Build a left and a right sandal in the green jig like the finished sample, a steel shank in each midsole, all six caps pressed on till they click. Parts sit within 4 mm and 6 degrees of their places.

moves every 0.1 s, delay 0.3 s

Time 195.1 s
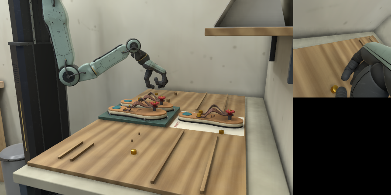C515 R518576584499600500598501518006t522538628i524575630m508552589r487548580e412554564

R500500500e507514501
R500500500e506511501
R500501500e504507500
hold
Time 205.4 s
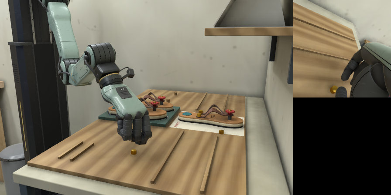C515 R495578413500600500564500423006t522538628i524575630m508552589r487548579e432540506

R500509500
R500506500t500501500i500499500
R500503500t500505500i500495500
hold
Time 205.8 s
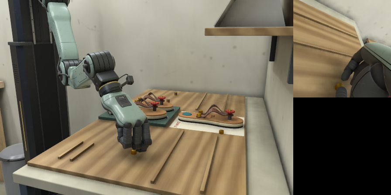C515 R495582413501600500564500423006t522538628i524575630m508552589r487548579e431542507

Ri500495500
Rt500498500i500499500
Rt500500499i500498499m500500499
R500501500t501503498i501496498m500500497r500500497
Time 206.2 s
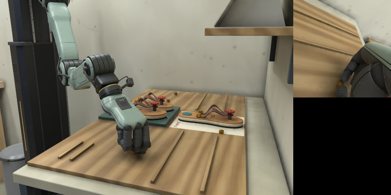C515 R495583413501600500564500423000t522542629i524571631m508552589r487548579e431542507

Rt501506497i501494497m500500496r500500496
Rm500500496
R500499501m500500496r500500497
R500493501m500500496r500500497
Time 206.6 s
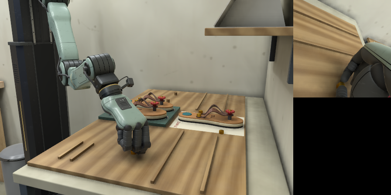C515 R495583413501600500564500423001t522541628i524570631m508552586r487548576e431542507

R500485502m500500496r500500497
R500476510m500500496r500501497
R499469519m500500496r500501497
R497471531
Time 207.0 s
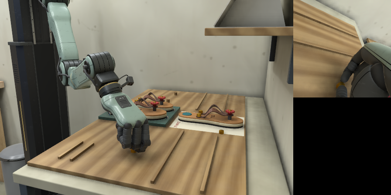C515 R495580414501600500564500423001t522541628i524570631m508552581r487548573e431542507

R497476542m500501498r500501497
R497481547
R496485549
R496489550m500501499r499502499
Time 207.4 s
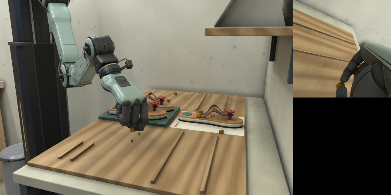C515 R494567427501600499564499423001t522541628i524570631m508552577r487549569e430546514

R496492550
R496495551
R496497552
R496499552
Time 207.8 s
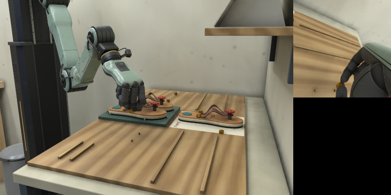C515 R492561451501600499564498423002t522541628i524570631m508554576r486552567e427553527

R496500551
R496502551
R497505550
R497508546
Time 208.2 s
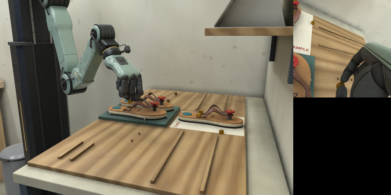C515 R490561471501600499564498423002t522541628i524570631m508554576r486552567e422559540

R497510539
R498512527
R499512516
R499508507
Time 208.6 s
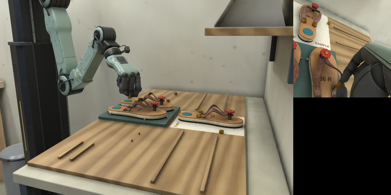C515 R488564493501600499564499423002t522541628i524570631m508554576r486552567e414562553

hold
hold
hold
R500506499
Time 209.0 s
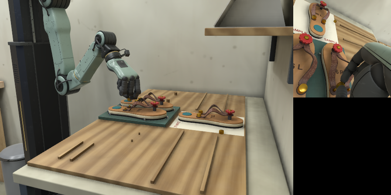C515 R488567496501600500564499423002t522541628i524570631m508554576r486552567e410563556

R500512499501499501500
R500512499
R501508500500500500500
R500505500
R500503500
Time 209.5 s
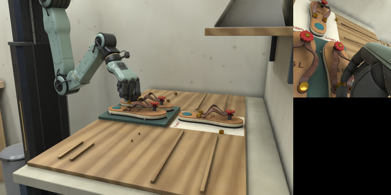C515 R488570495500600501565501424002t522541628i524570631m508554576r486552567e409563557

R500502500
hold
hold
hold
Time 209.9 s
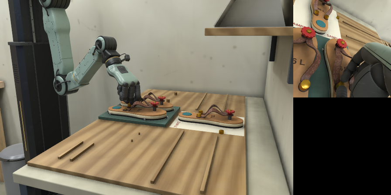C515 R488573495500600501564501424002t522541628i524570631m508554576r486552567e408563558

R500503501t501511495i502490495m500500501r501499501
R499506501t502518491i504483491m500500502r501499502
R499508501t503521489i504481489m500500501r500500501
R500511500m500500499
R500514501r500501499
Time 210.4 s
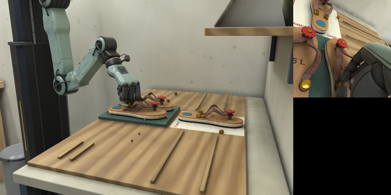C515 R488573495500600500564500423002t522541628i524570630m508554576r486551568e407563558

R500515501
R500516501
hold
hold
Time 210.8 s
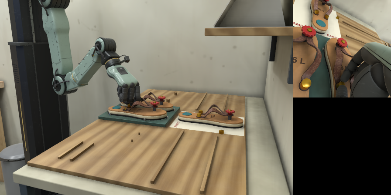C515 R488574495501600500564499423002t522541628i524570630m508554576r486552568e407563559

R500508501t502516493i503485493
R501503500t501506498i501494498
R501502500t500499500i499500500
Ri499501500
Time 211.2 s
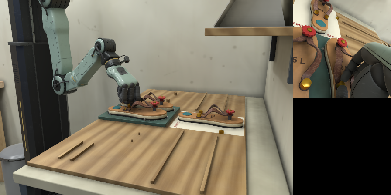C515 R488574495501600500564499423001t522542628i525570630m508554576r487552568e407563558

R500502501t500499500i500502500
Rt500498500
hold
R500499500t500499500
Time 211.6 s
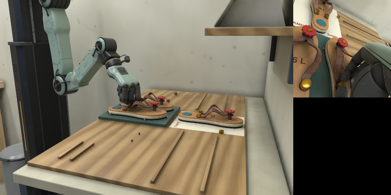C515 R488574495500600501564501423003t522540628i524571630m508554576r487552568e407563558

R500493500i499502500
R501485499t500501500i500501500
R507477495t500501500i500502500m500499504r500498504
R516474490t500499500m500498508r500497507
R529480483t500499501m500498509r500497508
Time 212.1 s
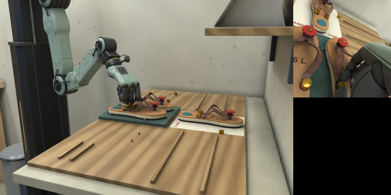C515 R488571495500600500564500423005t522539628i524573630m508554576r487552568e409563557

R539489477m500500507r500499506
R542494474t500499501m500501505r500500505
R543496473r500500503
R543498474m500500502
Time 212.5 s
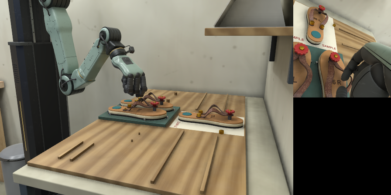C515 R497562490500600501564501424005t522539628i524574630m508552585r487549576e424560546

R543499474
R543501474
R543502474
R543503474
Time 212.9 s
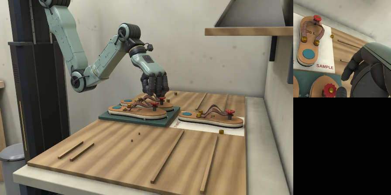C515 R519561477499600501564502423006t522538629i524574630m508552589r487548579e439552536

R543505474
R542507474
R541508475
R537509478
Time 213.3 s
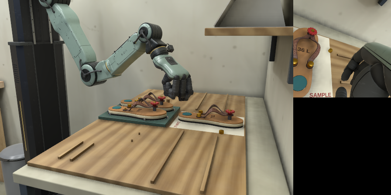C515 R536562467499600501564502424006t522538629i524574630m508552589r487548579e453542528

R533511480
R530513482
R526515484
R523517486
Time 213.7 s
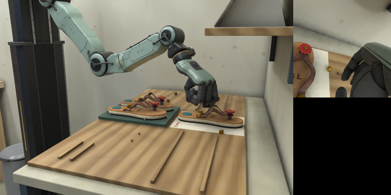C515 R556566455499600501564502424006t522538629i524574630m508552589r487548579e464530521

R516518490
R509517495
R504512498
hold
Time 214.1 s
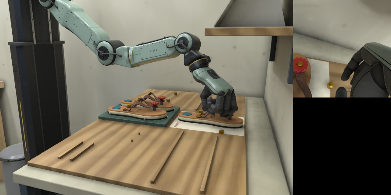C515 R566573449499600501564502424006t522538629i524574630m508552589r487548579e471519516

R500501500
hold
hold
R500505500
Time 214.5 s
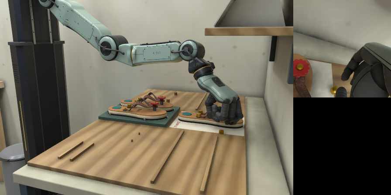C515 R567576449500600501564501423006t522538629i524574630m508552589r487548579e472518516

R499510500499501500500
R499513500
R500513500
R500510500
